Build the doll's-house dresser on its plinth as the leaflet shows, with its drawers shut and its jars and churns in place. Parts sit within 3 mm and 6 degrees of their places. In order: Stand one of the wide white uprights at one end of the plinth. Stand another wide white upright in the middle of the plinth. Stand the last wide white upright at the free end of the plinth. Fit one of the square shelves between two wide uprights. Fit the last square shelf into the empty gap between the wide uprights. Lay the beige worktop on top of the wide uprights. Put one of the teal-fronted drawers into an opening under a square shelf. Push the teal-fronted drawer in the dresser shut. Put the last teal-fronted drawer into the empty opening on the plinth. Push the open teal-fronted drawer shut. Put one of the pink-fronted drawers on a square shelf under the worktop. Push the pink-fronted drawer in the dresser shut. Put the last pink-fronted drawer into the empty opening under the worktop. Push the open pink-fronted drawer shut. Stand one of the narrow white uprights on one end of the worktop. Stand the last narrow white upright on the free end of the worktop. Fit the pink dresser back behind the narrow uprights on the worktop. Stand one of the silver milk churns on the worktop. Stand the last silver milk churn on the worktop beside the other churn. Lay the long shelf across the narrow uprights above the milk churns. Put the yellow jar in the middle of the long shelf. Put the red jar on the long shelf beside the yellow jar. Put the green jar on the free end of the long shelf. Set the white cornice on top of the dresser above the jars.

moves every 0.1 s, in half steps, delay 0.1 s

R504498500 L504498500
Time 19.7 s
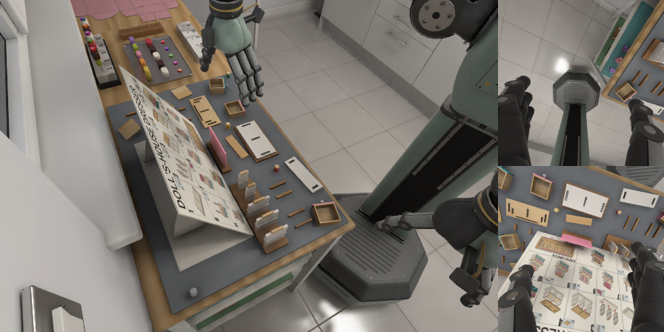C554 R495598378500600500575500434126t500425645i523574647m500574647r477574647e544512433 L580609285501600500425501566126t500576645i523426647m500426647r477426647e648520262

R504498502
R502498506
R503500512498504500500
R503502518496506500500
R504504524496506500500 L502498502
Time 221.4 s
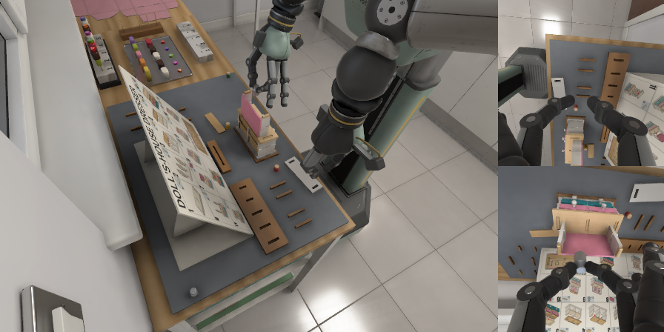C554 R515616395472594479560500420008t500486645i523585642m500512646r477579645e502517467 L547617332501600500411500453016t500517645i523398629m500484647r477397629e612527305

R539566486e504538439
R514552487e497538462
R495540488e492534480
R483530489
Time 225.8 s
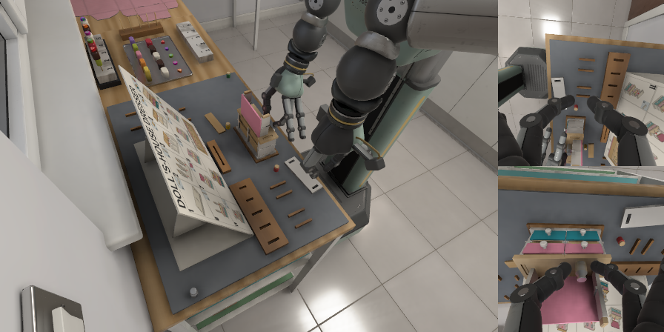C554 R525639391472593478556497417025t500478645i523602629m500520647r477602629e502531450 L546617332501600500411500453016t500517645i523398629m500484647r477397629e612527305

hold
hold
hold
R501500503t500503500m500497500
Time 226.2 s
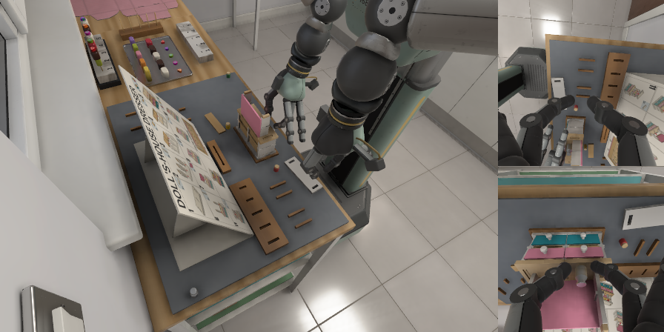C554 R526640391471594482552499414025t500478645i523602629m500520647r477602629e503532446 L546617332501600500411501453016t500517645i523398629m500484647r477397629e612527305

Rt500505500m500495500
hold
Rt500505500m500495500
Rt500505500m500495500
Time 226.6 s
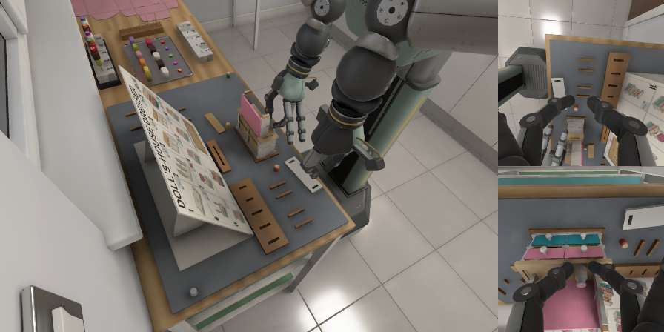C554 R526640391471594482552499414017t500482645i523602629m500516647r477602629e503532446 L546617332501600500411501454016t500517645i523398629m500484647r477397629e612527305

Rt500505500m500495500
Rt500505500m500495500
Rt500505500m500495500
Rt500505500m500495500
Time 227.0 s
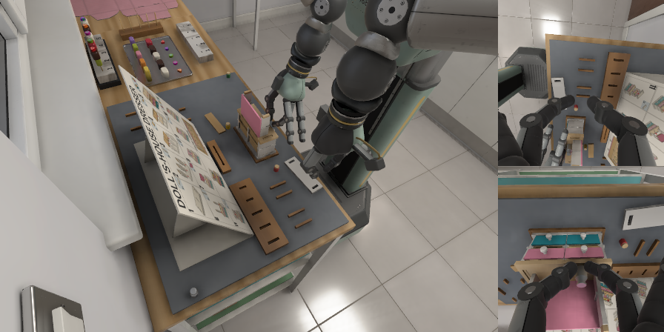C554 R526640391471594482552499415006t500487645i523602629m500511647r477602629e503532446 L546617332501600500411501453016t500517645i523398629m500484647r477397629e612527305

Rt500505500m500495500
Rt500505500m500495500
Rt500501500m500497499
R499498502t500504498i500497503m500492497r500496503
R494498499t500504498i500495505m500493497r500494505
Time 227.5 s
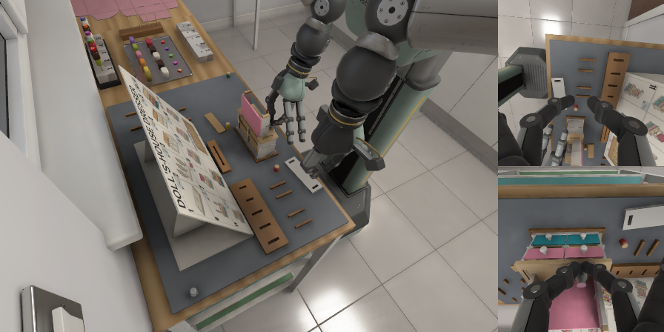C554 R526640391471594482552499414000t500491645i523602629m500507647r477602629e503532446 L546617332501600500411501453016t500517645i523398629m500484647r477397629e612527305

R490500497r500494505
R489500499i500496503r500495504
R489498499i500497502r500494504
R490498497t500505498i500497503m500493497r500494504
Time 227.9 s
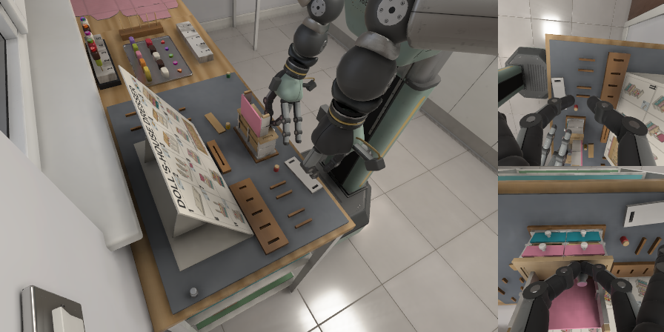C554 R524640390471594482552499415000t500492645i523597634m500506647r477596634e503532447 L546617332501600500411500453016t500517645i523398629m500484647r477397629e612527305

R494498499i500495504r500494504
Ri500494504
Ri500497502r500496503
R501498503i500498501
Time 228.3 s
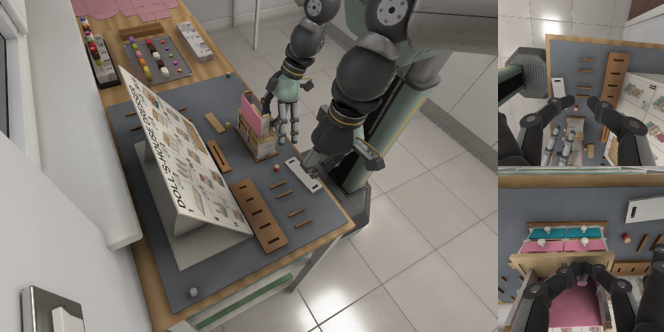C554 R523640389471594482552499414000t500492645i523593637m500506647r477590638e502533447 L546617332501600500411501453016t500517645i523398629m500484647r477397629e612527305

Ri500497501
R497498501i500497502r500498501
R492496498i500496502e500496504
R492496498e500494504
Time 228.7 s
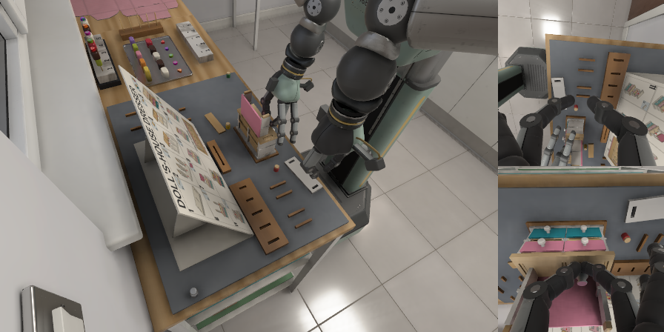C554 R522640389471594482552499415000t500492645i523589639m500506647r477587640e502533448 L546617332501600500411500453016t500517645i523398629m500484647r477397629e612527305

R497498501498500499500
hold
R503498504
R506498505
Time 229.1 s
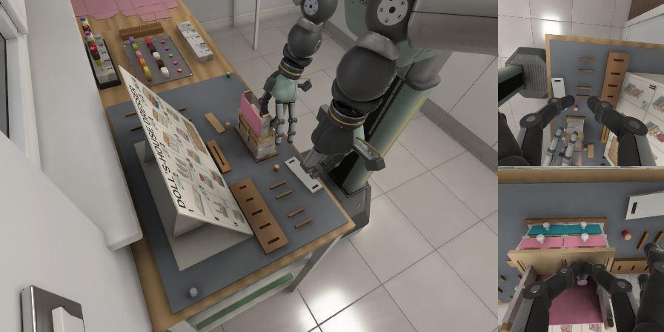C554 R521640389471594481552499415000t500492645i523586641m500506647r477586641e502532448 L546617332501600500411500453016t500517645i523398629m500484647r477397629e612527305

R508496506
R509496505
hold
R503500504
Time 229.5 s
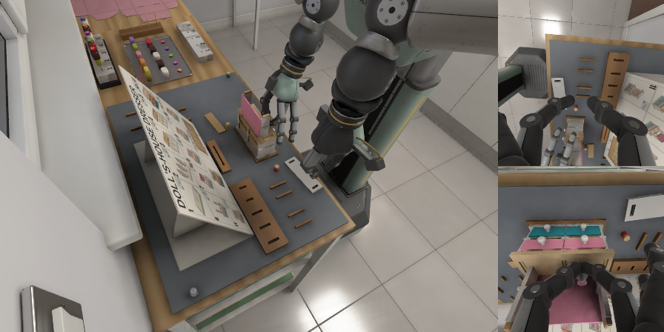C554 R522639389471594481552499415000t500492645i523586641m500506647r477586641e503532448 L546617332501600500411500453016t500517645i523398629m500484647r477397629e612527305

Rt500503499i500501500m500495498r500501500
Ri500502499r500502499
R510494507i500503498r500503498 L496502494499496502500t500503500m500497500
R524486515i500503498 L488506476498490504500t500506500m500495500
R533474519r500502498 L476514454498480504500m500495500
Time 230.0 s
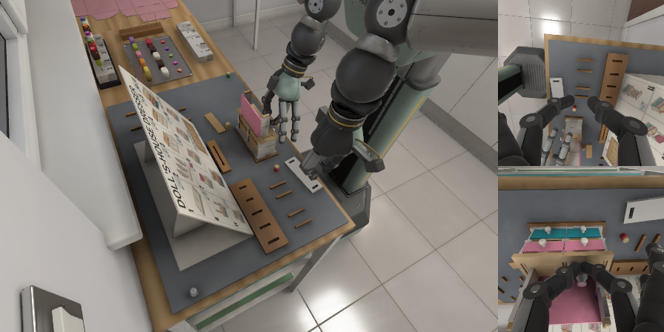C554 R524639390471594481552499415000t500492645i523588640m500506647r477588640e503531448 L546617330500600499413500452018t500518645i523398629m500483647r477397629e612527305

R536462523502498501500r500502499 L465522433499472506500
R518460531504488500500m500496498 L458526420499466511500e492520494
R488468546512474499500t500503499 L454528414499464511500
R459474562517458497500 L454528414499464511500
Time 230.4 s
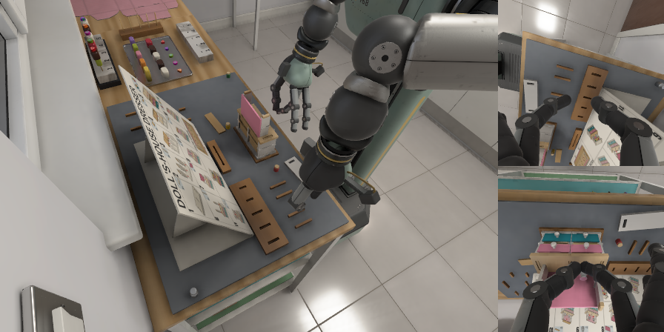C554 R529631396472594481557501418000t500492645i523590639m500506647r477591638e504526449 L538623315495600499425495434026t500523645i523398629m500479647r477397629e611531304

R438478578521446498500e464484619 L452528415499464511500
R429478585522440496500t500502498e471486631 L452528415499464511500
R431478586522436496500e478494630 L454528414499464511500
R432478584521434495500e487500626 L452528415501460512500
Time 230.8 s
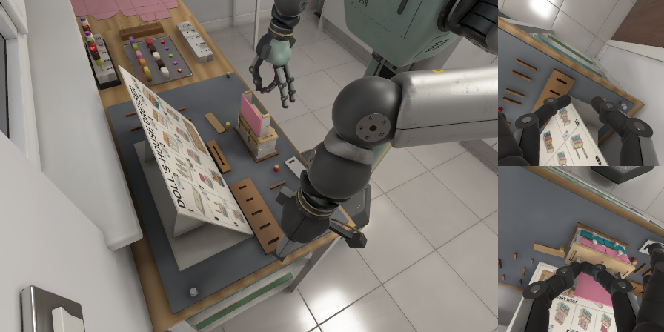C554 R516627412481597487585510448000t500492645i523590639m500506647r477591638e497522473 L527629295489599497446491416027t500523645i523398629m500479647r477397629e607536303

R430478583519434494500t500502499e499502616 L447530419502458514500e459546501
R430478583517434493500e507504609 L440532424503454515500
R430478583515436492500e512504594 L436534431505448516500
R430478583514436491500e515504580 L426534446506446519500
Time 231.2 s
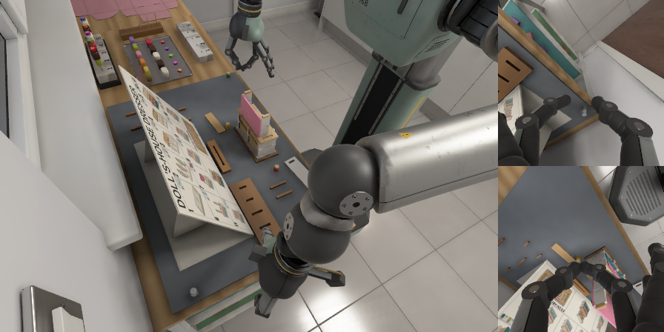C554 R501622430491599493600509496000t500491644i523590639m500506646r477591638e497522500 L514637277481598494478490403027t500523645i523398629m500479647r477397629e598545304

R431480582512434490500e516504565 L417536464508446520500
R441484571509444491500e513502545 L413532494507452517500
R457486554505458494500 L412528527506462514500
R476490533504474497500 L420522547505474512500
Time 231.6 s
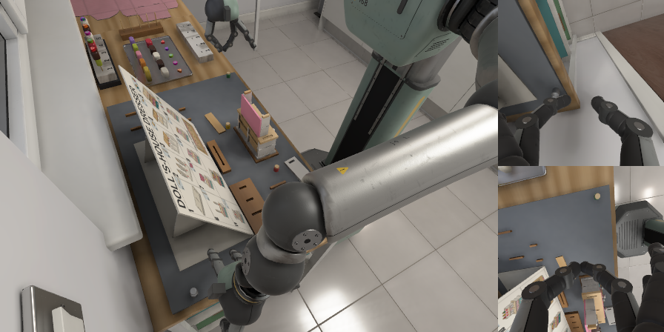C554 R487618446500600498592501539000t500491644i523590639m500506646r477591638e500523516 L496644271472596491516495401027t500523645i523398629m500479647r477397629e584555309

R493494514503488499500 L431520552504480509500
L449518543504486506500
L473522527503492504500
L491520513
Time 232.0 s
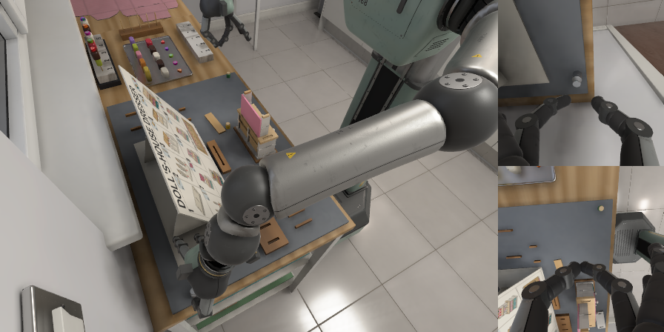C554 R484618449501600499588499547000t500491644i523590639m500506646r477591638e501523518 L482649280468594490530500404027t500523645i523398629m500479647r477397629e573561316

hold
L504500502
R502500501
hold
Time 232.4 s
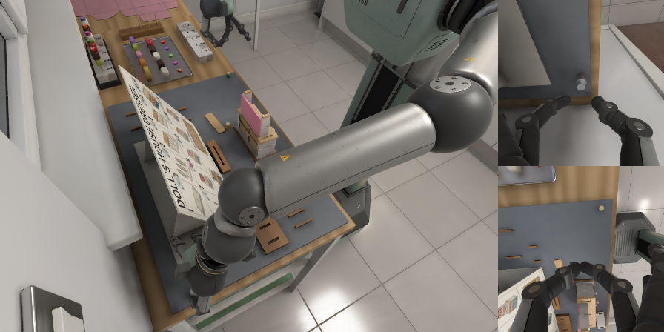C554 R485618449501600499588499547000t500491644i523590639m500506646r477591638e501523518 L482652281468594490530500405027t500523645i523398629m500479647r477397629e572563318

hold
hold
R503498499 L503496504
Rm500497498
hold
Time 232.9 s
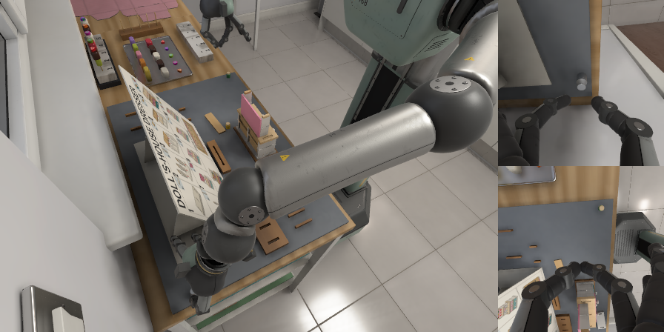C554 R484618449501600499588499547000t500491644i523590639m500506646r477591638e501523518 L481651281468594490530500405027t500523645i523398629m500479647r477397629e572563318

hold
L504518502
L503536504
L503540504
L502528501
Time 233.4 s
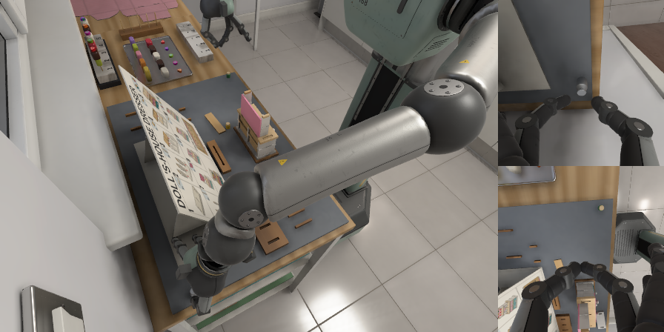C554 R485618449501600499588500547000t500491644i523590639m500506646r477591638e501523518 L481656282468594490530500405027t500523645i523398629m500479647r477397629e571565318

L504514502
L504502502
hold
hold
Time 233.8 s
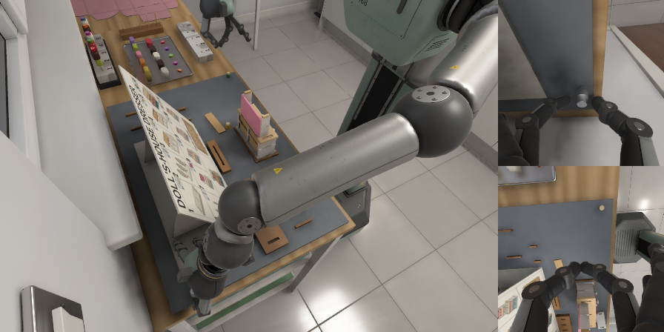C554 R484618449501600499588499547000t500491644i523590639m500506646r477591638e501523518 L481660282468594490530500405027t500523645i523398629m500479647r477397629e570568319

Lt500498500m500502500
Lt500494500m500505500
hold
Lt500495500m500505500
Lt500494500m500505500
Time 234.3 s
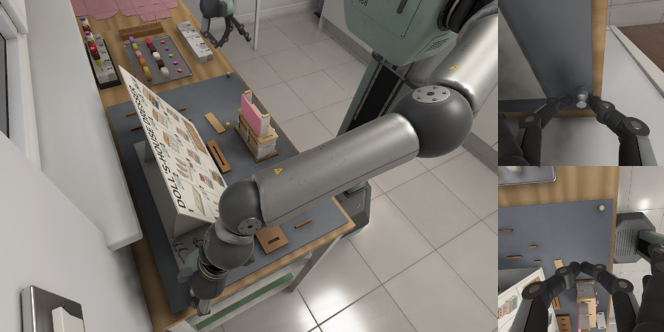C554 R484618449501600499588499547000t500491644i523590639m500506646r477591638e501523518 L481660281468594490530500405018t500519645i523398629m500483647r477397629e570568319

Lt500495500m500505500
Lt500495500m500505500
Lt500499499m500502499
Lt500496498i500501501m500507497r500503502
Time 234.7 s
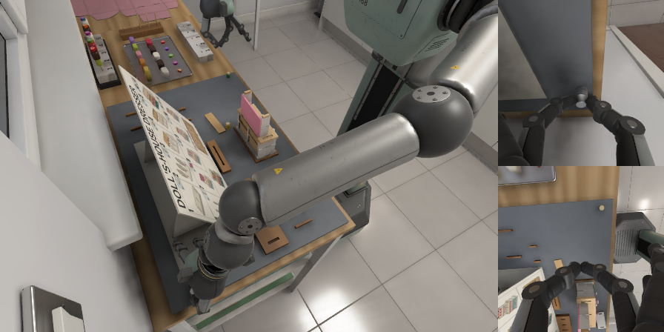C554 R485618449501600499588499547000t500491644i523590639m500506646r477591638e501523518 L481660281468594490530500405011t500515646i523398629m500486647r477397629e570568319

Lt500495497i500503503m500509496r500506505
Lt500494498i500505504r500506505
Li500506505r500506505
Lt500494498i500506505m500508497r500506505
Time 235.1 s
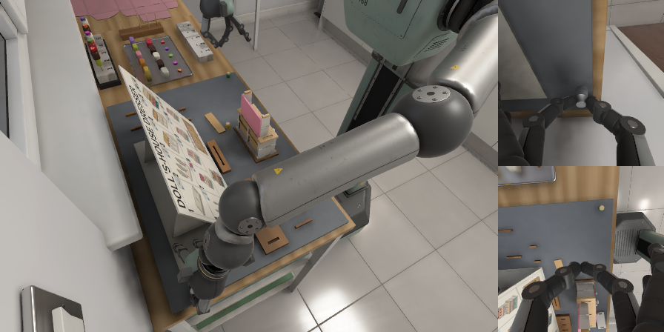C554 R484618449501600499588499547000t500491644i523590639m500506646r477591638e501523518 L481660281468594490530500405009t500514645i523401632m500488646r477403633e570568319

Li500506505m500509497r500507505
L504498502i500507505r500507504
L504496502i500507504r500507504
L504482502i500507504r500507504
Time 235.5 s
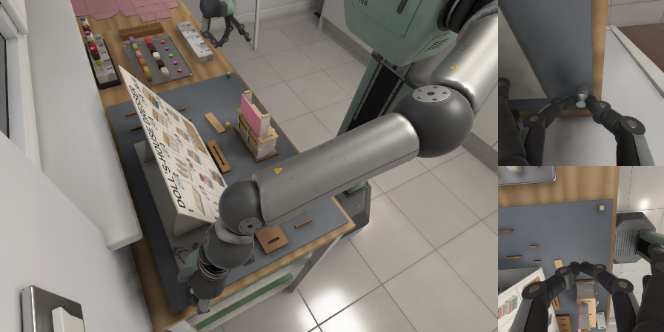C554 R484618449501600499588499547000t500491644i523590639m500506646r477591638e501523518 L481660282468594490530500405009t500514645i523408637m500488646r477411639e570568319

L506468501i500507504r500507504
L516458490i500506503r500507504
L532456478
L552446464i500505503r500504502
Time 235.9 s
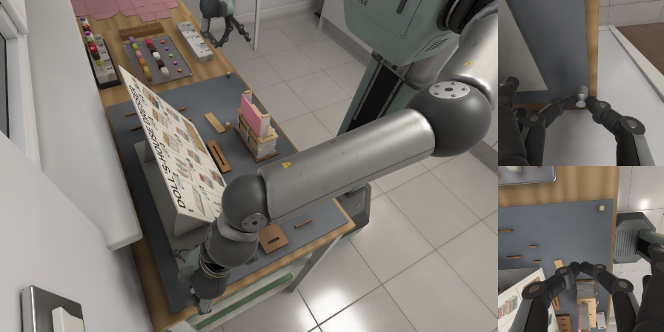C554 R484618449501600499588499547000t500491644i523590639m500506646r477591638e501523518 L483653280468594490530500405009t500514645i523416642m500488646r477418643e572565317

L570438455
L581432465i500503502
L585426483i500503502
L585426510r500501500e593458462
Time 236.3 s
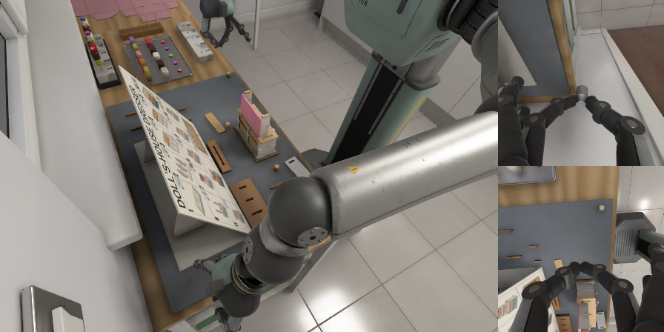C554 R485618449501600499588499547000t500491644i523590639m500506646r477591638e501523518 L498640272468594490530500405009t500514645i523420644m500488646r477421645e587556307

Rm500496499 L582430533i500502501e589460471
L573440560e582470479
L561452578e570482486
L554458593
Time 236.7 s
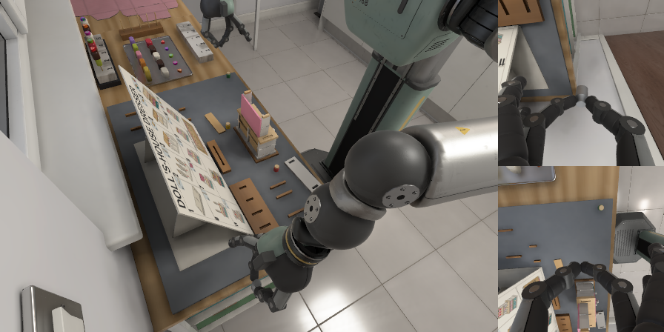C554 R485618449501600499588499547000t500491644i523590639m500506646r477591638e501523518 L515626281467594489530500405009t500514645i523422645m500488646r477422645e608548300

L546464600
L535470608
L526478612
L517484612e487484504
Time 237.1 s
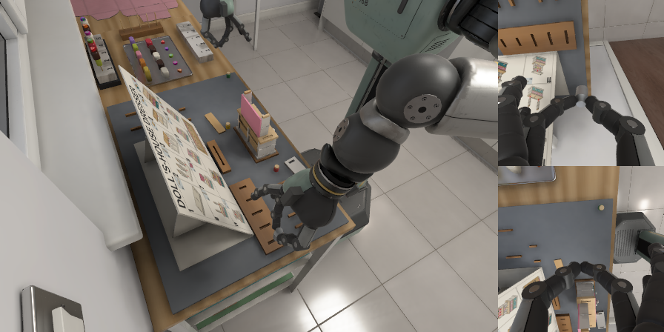C554 R485618449501600499588499547000t500491644i523590639m500506646r477591638e501523518 L524619302468594489530499405009t500514645i523422645m500488646r477422645e619546298

L515486616e475470510
L513488615e467462512
L513488615e457454518
L515488616e450452524
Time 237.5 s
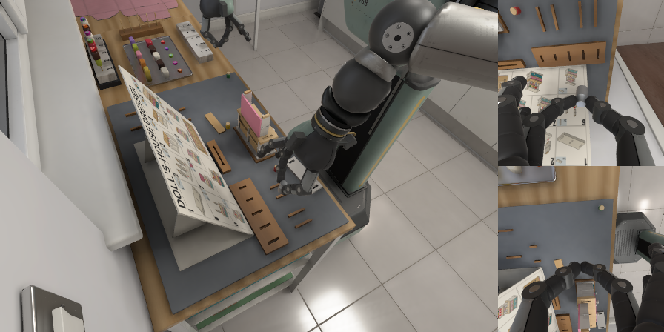C554 R484618449501600499588499547000t500491644i523590639m500506646r477591638e501523518 L527617326468594489530499405009t500514645i523422645m500488646r477422645e615541300

L514488613e446444531
L513488615e437440540
L514488613e432448544
L515490616e425458549
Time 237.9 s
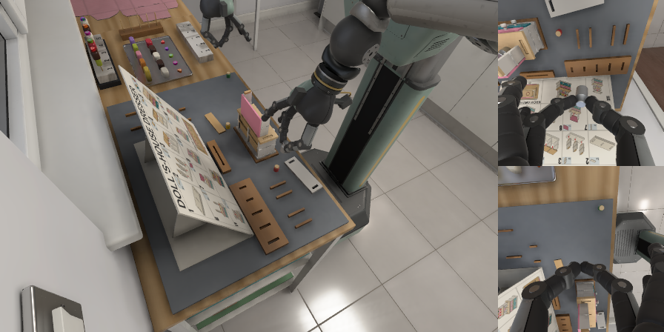C554 R485618449501600499588499547000t500491644i523590639m500506646r477591638e501523518 L530614351468594489530499405009t500514645i523422645m500488646r477422645e603528307

L512492612502500501500e422466556
Rt500502499 L505502613e414472566
L497516611e407482576
L486532607
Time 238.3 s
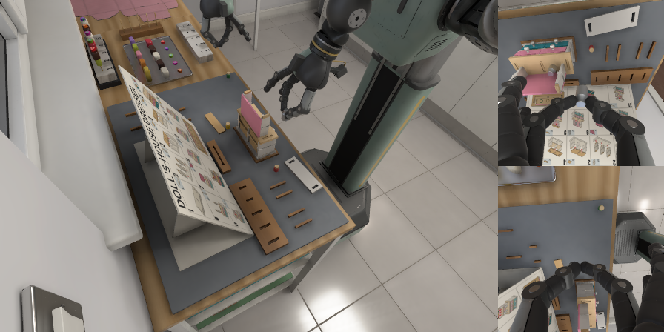C554 R485618449501600499588499547000t500491644i523590639m500506646r477591638e501523518 L531614375468594489531499405009t500514645i523422645m500488646r477422645e586520320

L477546598
L471554586
L468556576
L470552554e445538555
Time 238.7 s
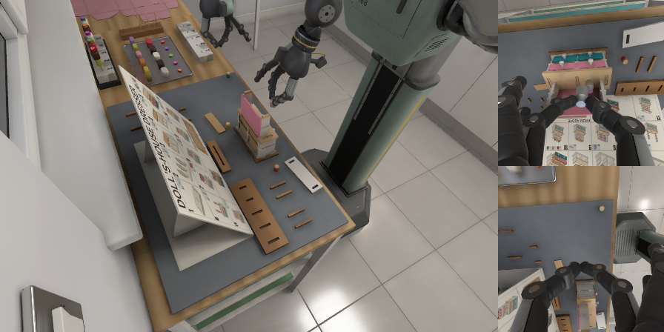C554 R484618449501600499588499547000t500491644i523590639m500506646r477591638e501523518 L525625396468594489531499405009t500514645i523422645m500488646r477422645e564522339

L472544528e466530532
L475536505
L479528494
L488516494
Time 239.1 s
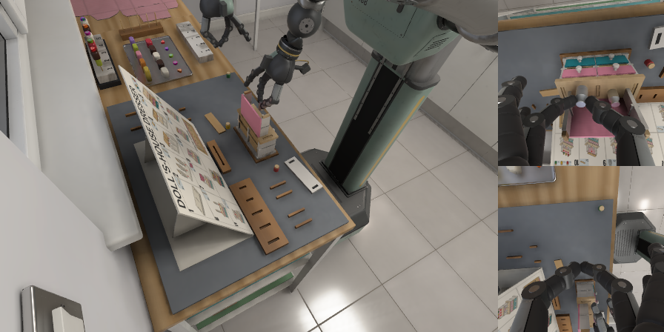C554 R484618449501600499588500547000t500491644i523590639m500506646r477591638e501523518 L518634401468594489531499405009t500514645i523422645m500488646r477422645e555529348

L497504496
hold
hold
L500504496504500502500
